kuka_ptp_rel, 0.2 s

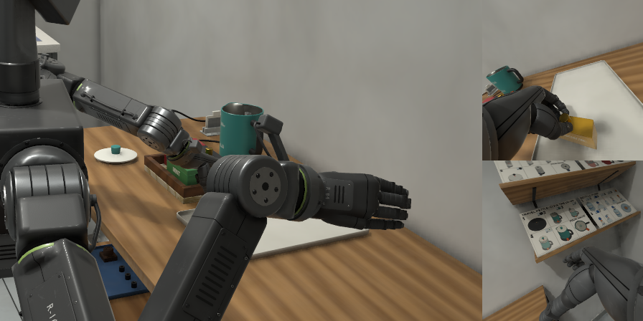R joints 0 61 39 135 -112 67 -95, 451 -323 348, 57 69 -45, 80 -58 13, 81, tips 13 -10 103, 18 89 104, 3 90 105, -11 90 102, -24 88 86. L joints 52 85 -69 131 34 -62 103, 459 331 79, 22 -24 -95, -81 -58 -4, 10, tips 13 -29 105, 18 -53 105, 2 -51 103, -8 -34 56, -18 -33 50. Torso joints 661. Base. Camera -1 -1164 724, 30 89 -34, 95 -31 5

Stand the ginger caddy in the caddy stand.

R: PTP_REL {A1 -0.02, A2 -0.04, A3 0.06, A4 0.02, A5 0.02, A6 0.03, A7 -0.03}
L: PTP_REL {A1 1.09, A2 0.62, A3 1.10, A4 0.60, A5 2.26, A6 -0.86, A7 -1.28}
L: GRIP(0.0)
